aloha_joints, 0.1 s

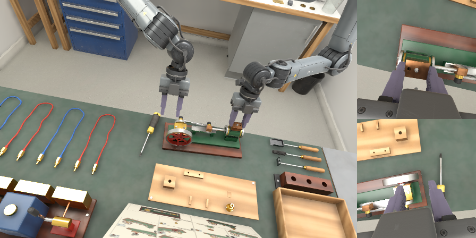R joints 6 64 -42 127 -46 -55 109, 359 -279 188, 42 0 -91, 0 -100 0, 42. L joints 7 15 -61 105 -9 -89 73, 311 -13 123, 25 1 -97, 3 -100 0, 39. Torso joints 752. Base. Camera 836 -283 768, -61 5 -79, -9 99 13
[0.121, 0.262, -1.067, 1.838, -0.154, -1.555, 1.269, 0.42, 0.104, 1.119, -0.732, 2.216, -0.803, -0.958, 1.907, 0.45, 0.752, 0.000, 0.000, 0.000]

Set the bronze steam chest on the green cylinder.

[0.118, 0.261, -1.066, 1.834, -0.153, -1.549, 1.269, 0.31, 0.103, 1.120, -0.732, 2.216, -0.802, -0.958, 1.907, 0.45, 0.752, 0.000, 0.000, 0.000]
